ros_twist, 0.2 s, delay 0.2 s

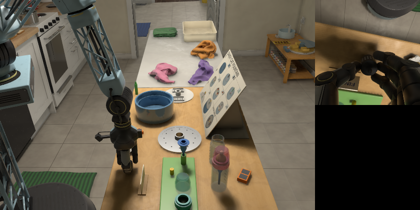R 462 -360 51, -1 0 -100, 26 97 0, 35, tips 0 -27 174, 30 20 176, 0 31 179, -30 20 176. Base. Camera 317 -1201 804, 27 82 -51, 94 -34 -5

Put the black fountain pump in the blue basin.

twist: {linear: {x: 0.100, y: 0.159, z: 0.105}, angular: {x: 0.03, y: 0.01, z: 0.79}}
gripper: {position: 0.022}
thumb: {thumb_x: 0.000, thumb_y: -0.006, thumb_z: 0.005}
index: {index_x: 0.000, index_y: 0.008, index_z: 0.004}
middle: {middle_x: 0.000, middle_y: 0.006, middle_z: 0.005}
ring: {ring_x: 0.000, ring_y: 0.008, ring_z: 0.004}
cmd_vel: {linear: {x: 0.000, y: 0.000}, angular: {z: 0.00}}
